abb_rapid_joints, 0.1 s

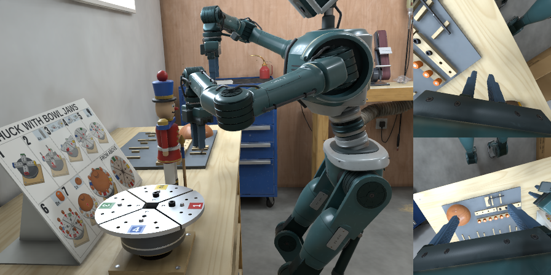R joints 116 33 -90 103 -65 99 -108, 402 -108 283, 0 0 -100, 0 100 0, 110. L joints 74 35 -73 105 79 -101 108, 438 126 94, 0 0 -100, -66 76 0, 25. Torso joints 404. Base. Camera 262 1182 403, 14 -96 -26, -99 -12 -6
T_ROB_R: MoveAbsJ [116.1,33.4,-90.0,103.2,-65.4,98.7,-108.1], vmax, fine, tool0;
T_ROB_R: g_MoveTo 110.0;
T_ROB_L: MoveAbsJ [73.9,34.9,-73.2,105.4,79.0,-100.8,108.5], vmax, fine, tool0;
T_ROB_L: g_MoveTo 24.6;
Set_torso [404.1];
Set_base [0.0,0.0,0.0];

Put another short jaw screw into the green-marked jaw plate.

T_ROB_R: MoveAbsJ [116.0,33.4,-90.0,103.2,-65.3,98.7,-108.1], vmax, fine, tool0;
T_ROB_L: MoveAbsJ [74.7,24.7,-73.9,93.4,76.2,-100.0,114.5], vmax, fine, tool0;
Set_base [0.0,-0.1,0.0];
